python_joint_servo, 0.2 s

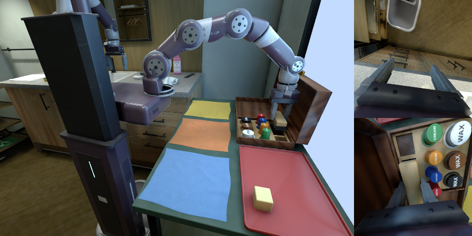R joints 70 52 17 61 0 51 -75, 241 -676 81, 0 0 -100, -9 100 0, 39. L joints 6 -11 18 125 0 49 0, 307 214 256, -1 1 -100, -10 100 1, 94. Torso joints 700. Base. Camera -540 -509 431, 82 34 -45, 36 -93 -4
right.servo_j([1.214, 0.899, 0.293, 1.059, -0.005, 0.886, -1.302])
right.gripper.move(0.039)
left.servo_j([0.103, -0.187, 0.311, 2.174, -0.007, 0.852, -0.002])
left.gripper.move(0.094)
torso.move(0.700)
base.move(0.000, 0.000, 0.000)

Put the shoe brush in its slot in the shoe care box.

right.servo_j([1.216, 0.925, 0.302, 1.049, -0.003, 0.856, -1.304])
right.gripper.move(0.034)
